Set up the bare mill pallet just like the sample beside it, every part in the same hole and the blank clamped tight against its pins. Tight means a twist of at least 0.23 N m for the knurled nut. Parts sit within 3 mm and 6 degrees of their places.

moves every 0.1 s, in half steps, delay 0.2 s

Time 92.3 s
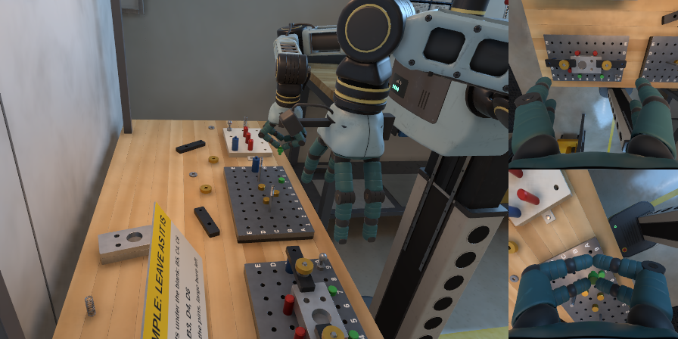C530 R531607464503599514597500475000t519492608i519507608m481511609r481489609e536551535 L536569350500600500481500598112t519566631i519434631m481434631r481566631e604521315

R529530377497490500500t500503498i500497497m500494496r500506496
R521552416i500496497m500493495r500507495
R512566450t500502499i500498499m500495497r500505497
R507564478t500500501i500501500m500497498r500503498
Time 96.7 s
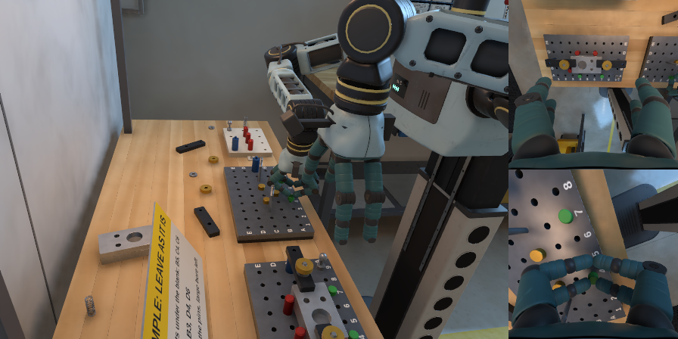C530 R536623435503599514598500482000t519492608i519507608m481511609r481489609e528561503 L536569350500600500481500598112t519566631i519434631m481434631r481566631e604521315

R501508502
R501508502t500499499i500500499m500496496r500504496
Rt500494501i500506501m500502498r500499498
Rt500491502i500510502m500506500r500495500
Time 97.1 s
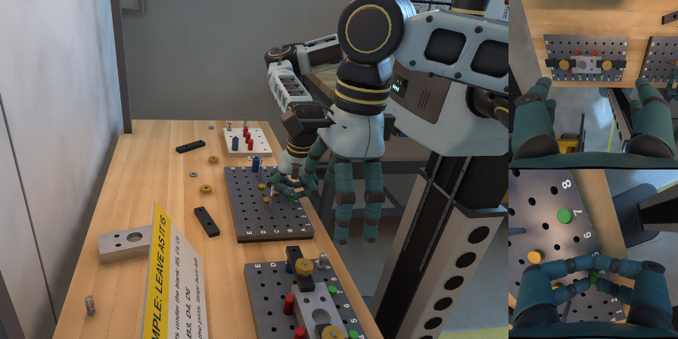C530 R536624435503599514598500482000t519493607i519506607m481511609r481489609e528562503 L536569350500600500481500598112t519566631i519434631m481434631r481566631e604521315

Rt500492502i500510502r500494501
Rm500505501r500495501
hold
Ri500501500m500501500r500499500
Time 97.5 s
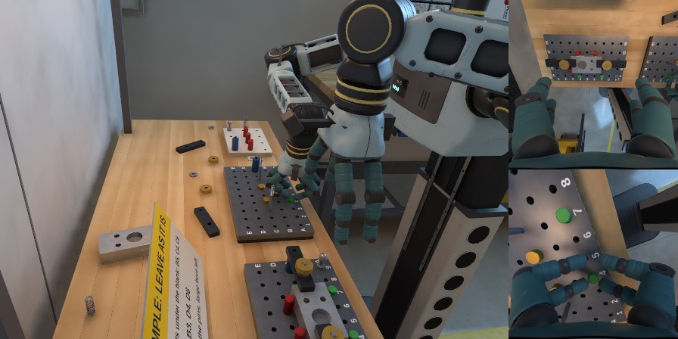C530 R536625435503599514598500482015t519484609i519515609m481516609r481484609e528562503 L536569350500600500481500598112t519566631i519434631m481434631r481566631e604521315

hold
R501498504
R501488504
R501474504t500497500i500503500m500503500r500497500
R496448514500496500500
R491426529500492500500
